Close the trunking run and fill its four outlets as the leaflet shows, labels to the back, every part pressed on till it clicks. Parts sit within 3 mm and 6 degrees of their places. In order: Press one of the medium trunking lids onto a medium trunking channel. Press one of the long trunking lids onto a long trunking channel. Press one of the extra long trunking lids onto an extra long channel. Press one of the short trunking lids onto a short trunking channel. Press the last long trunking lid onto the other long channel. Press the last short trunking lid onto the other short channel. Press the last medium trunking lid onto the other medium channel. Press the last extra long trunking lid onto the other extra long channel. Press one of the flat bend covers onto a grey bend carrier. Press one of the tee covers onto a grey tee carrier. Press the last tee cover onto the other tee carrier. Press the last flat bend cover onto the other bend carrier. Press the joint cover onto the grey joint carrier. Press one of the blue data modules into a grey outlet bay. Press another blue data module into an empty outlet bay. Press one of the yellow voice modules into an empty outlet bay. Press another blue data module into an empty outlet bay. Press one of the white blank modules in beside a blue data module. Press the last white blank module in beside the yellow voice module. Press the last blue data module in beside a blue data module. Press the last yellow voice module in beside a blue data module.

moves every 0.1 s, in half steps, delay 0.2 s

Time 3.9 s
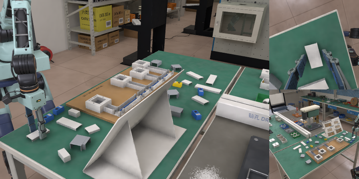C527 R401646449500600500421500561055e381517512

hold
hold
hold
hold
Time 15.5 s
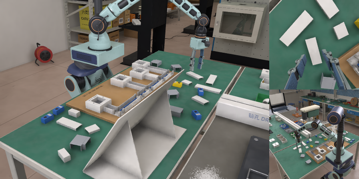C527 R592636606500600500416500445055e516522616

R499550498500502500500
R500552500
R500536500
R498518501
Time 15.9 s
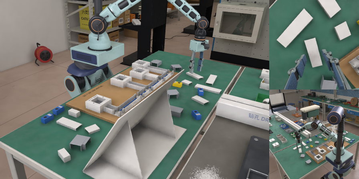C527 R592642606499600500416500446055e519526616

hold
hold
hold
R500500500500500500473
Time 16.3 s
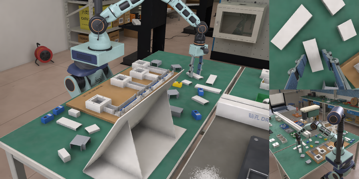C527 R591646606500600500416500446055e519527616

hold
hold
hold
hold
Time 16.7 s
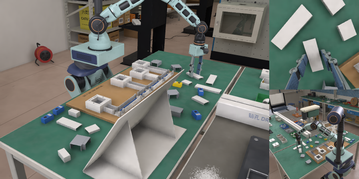C527 R591646606500600500416500446039e519527616

hold
R500496500
R499470498500502500500
R494440494500508500500
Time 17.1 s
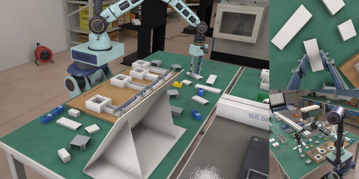C527 R591646606500600500416500446039e519526616

R470422480500520500500
R444424463500532500500
R421448446500540500500
R407478434499546503500
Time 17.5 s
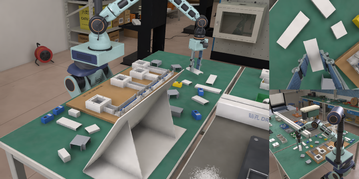C527 R587633603501600500411501455039e511515615

R400496430499550503500
R399500429501554502500
R399500429501554502500
R399500429499554503500
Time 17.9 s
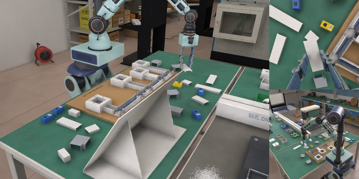C527 R567628589501600500401501489039e499504612

R398500431499552503500
R398500431499550503500
R400500430499544503500
R409502434498536501500
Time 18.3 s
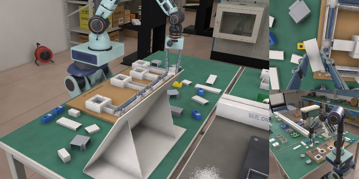C527 R545628574501600500404500529039e489498609

R430510450500526500500
R454518469501516502500
R478514485
R493504495
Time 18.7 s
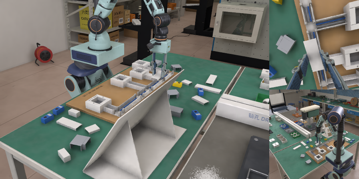C527 R527630561501600501414500551039e485496604

hold
hold
R501504502
R501510502
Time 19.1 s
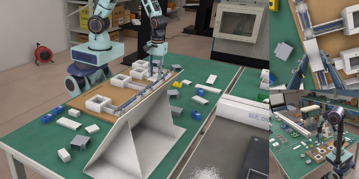C527 R525631560500600500415500552039e485496604

R500520500
R500526500499500498500
R500528500
R498526501
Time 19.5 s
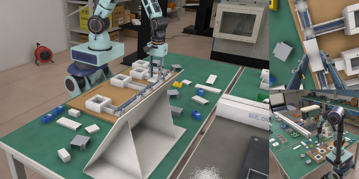C527 R526634560500600500415500552039e487498603

R500528500
R500526500
R501522502
R501518502
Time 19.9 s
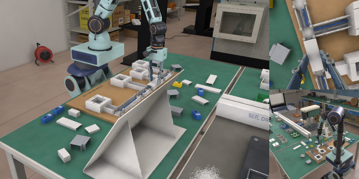C527 R525639560501600500415500552039e490500601

R501508502
R501496502
R501492502
hold
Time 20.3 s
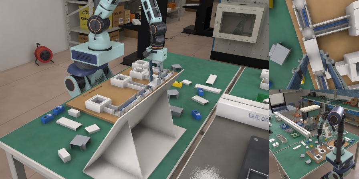C527 R525639560500600500415500552039e489500601

hold
R501492502500500500516
hold
hold
hold
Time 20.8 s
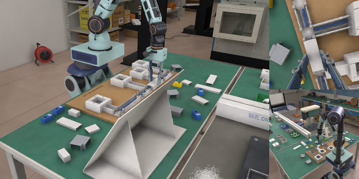C527 R526638560501600500415500552044e489499602

hold
hold
R509486499500496500500
R522458499500490500500
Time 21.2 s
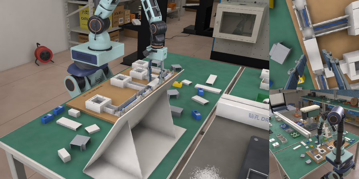C527 R525637560501600500415500552055e489499602

R555450499500474500500
R596468498500450500500
R621488498501434502500
R626496499501424502500
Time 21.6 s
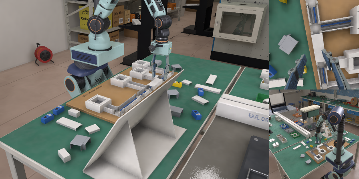C527 R537629560501600500406501534055e489499603

R617500500500422500500
R615502499501420497500
R614502497501420497500
R615500499501420497500
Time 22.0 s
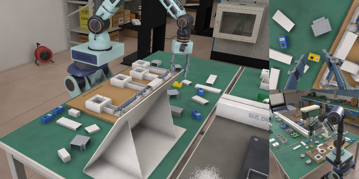C527 R564629560499600500403499476055e502510598

R622502499501422497500
R625508497499428498500
R609520497498440497500
R573536499500464496500
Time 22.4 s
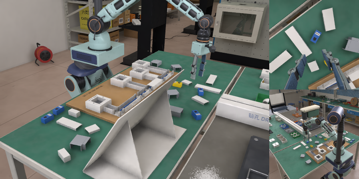C527 R589629560498600500433499426055e515527592

R541534499501482497500
R517518497
R504504500
hold
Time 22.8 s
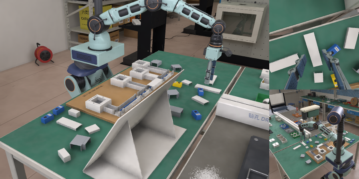C527 R600635560499600500447499415055e522541590

R500500500499500498500
hold
hold
R502526499
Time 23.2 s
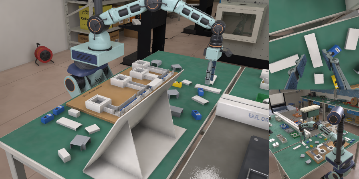C527 R600635560500600500447500415055e521540590

R502550496
R501554497
R500538500
R500520500
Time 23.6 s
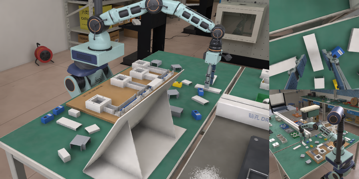C527 R600643559500600500447500415055e523544589

hold
hold
hold
R500500500500500500473
hold
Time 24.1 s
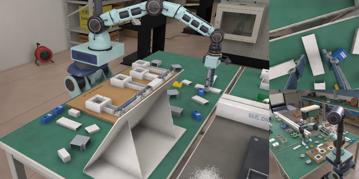C527 R600646559500600500447500415055e523545589

hold
hold
hold
hold
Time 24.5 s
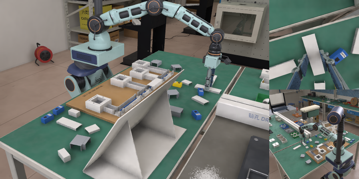C527 R600646559500600500447500415039e523545589

R500494500
R497464499500496500500
R488432495500492500500
R456416479500480500500
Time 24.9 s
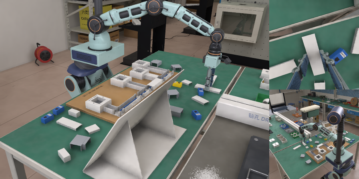C527 R600643559500600500448500415039e523543589

R424426463500466500500
R398454450503458501500
R385484444501454502500
R377498439501450502500
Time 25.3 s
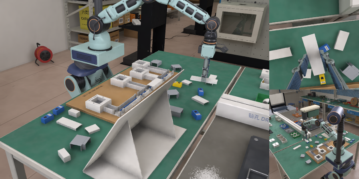C527 R586628552501600499468500405039e511525586

R378498441501446502500
R378500441501444502500
R378500441501444502500
R380498440501444502500
